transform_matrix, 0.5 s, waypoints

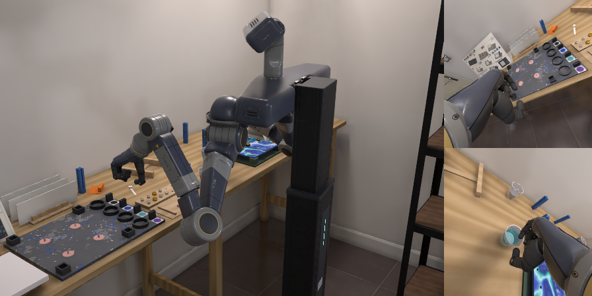R 489 -413 97, 0 -1 -100, 93 -37 0, 13, tips 17 27 107, 17 67 108, 6 43 74, -10 41 66, -22 40 59. L 322 380 274, 0 0 -100, -100 0 0, 15, tips 17 -26 107, 17 -68 108, 6 -44 74, -10 -40 66, -21 -39 60. Base. Camera -589 1463 934, 45 -82 -36, -88 -48 0
right matrix: 0.369 0.930 0.001 0.489 0.930 -0.369 -0.011 -0.413 -0.010 0.005 -1.000 0.097; gripper: 0.013; thumb: 0.017 0.027 0.107; index: 0.017 0.067 0.108; middle: 0.006 0.043 0.074; ring: -0.010 0.041 0.066; little: -0.022 0.040 0.059
left matrix: 0.003 -1.000 -0.001 0.322 -1.000 -0.003 -0.003 0.380 0.003 0.001 -1.000 0.274; gripper: 0.015; thumb: 0.017 -0.026 0.107; index: 0.017 -0.068 0.108; middle: 0.006 -0.044 0.074; ring: -0.010 -0.040 0.066; little: -0.021 -0.039 0.060
base: 0.000 0.000 0.000

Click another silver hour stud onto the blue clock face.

right matrix: -0.016 1.000 -0.001 0.515 1.000 0.016 -0.004 -0.211 -0.004 -0.001 -1.000 0.103; gripper: 0.012; middle: 0.006 0.043 0.073; ring: -0.010 0.041 0.065; little: -0.021 0.039 0.060
left matrix: 0.003 -1.000 0.000 0.322 -1.000 -0.003 -0.003 0.380 0.003 0.000 -1.000 0.274; middle: 0.006 -0.044 0.073
